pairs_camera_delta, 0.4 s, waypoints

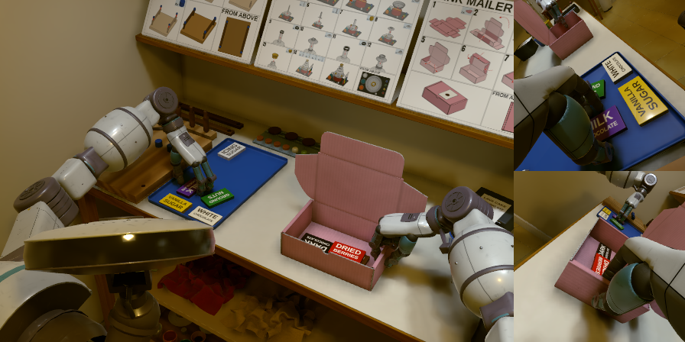R 315 215 1412, -13 76 63, -84 -42 34, 0, tips 21 51 153, 24 76 154, 9 56 78. L -194 38 1705, 0 82 57, -82 -33 47, 61, tips 21 -17 153, 30 -98 155, 6 -98 154. Base. Camera 1852, 0 -82 -57

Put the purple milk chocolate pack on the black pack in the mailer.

R: position x=+0 y=+3 z=+3 rotation rx=-0.2 ry=+0.1 rz=+0.0 grip=+1 thumb thumb_x=+1 thumb_y=+7 thumb_z=-2 index index_x=+1 index_y=-8 index_z=-2 middle middle_x=+0 middle_y=+0 middle_z=+0 | L: position x=+0 y=+1 z=+2 rotation rx=+0.0 ry=-0.2 rz=+0.1 grip=-9 thumb thumb_x=+0 thumb_y=-5 thumb_z=+0 index index_x=-1 index_y=+5 index_z=+0 middle middle_x=+0 middle_y=+5 middle_z=+0 | base forward=+0 left=+0 turn_left=+0.0
